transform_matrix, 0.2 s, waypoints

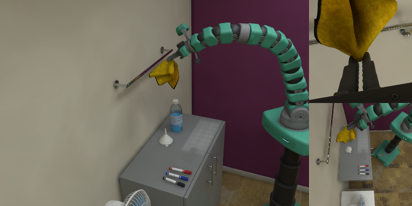R 699 -256 1538, 68 -51 -53, 60 80 0, 8. Camera 1211 1120 2082, -25 -84 -48, -95 32 -7
matrix: -0.424 0.601 0.677 0.699 0.319 0.799 -0.510 -0.256 -0.848 0.000 -0.531 1.538; gripper: 0.008

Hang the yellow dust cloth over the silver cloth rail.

matrix: -0.407 0.599 0.689 0.702 0.307 0.801 -0.515 -0.260 -0.860 0.002 -0.510 1.556; gripper: 0.004
